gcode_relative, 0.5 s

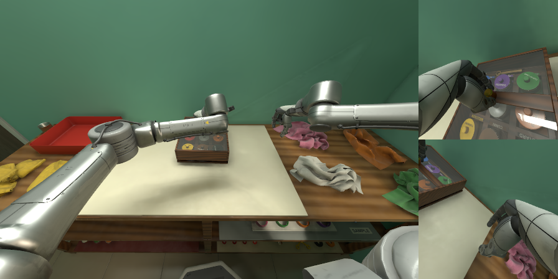R 585 -400 171, 0 0 -100, 100 0 0, 31, tips 13 18 134, 17 84 135, 7 47 80, -11 44 71. L 714 -77 114, 7 3 -100, -90 -42 -7, 15, tips 16 -35 134, 25 -66 135, 7 -65 135, -11 -47 60. Base. Camera 140 -16 561, 73 -12 -67, -16 -99 0

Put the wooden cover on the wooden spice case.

T2 G91 G1 X-0.1 Y0.3 Z-11.2 A0.0 B0.0 C0.0 S0.0
T2 M100 (thumb) -1.0 9.0 4.5
T2 M100 (index) 1.2 -3.9 1.3
T2 M100 (middle) 0.6 -4.8 2.6
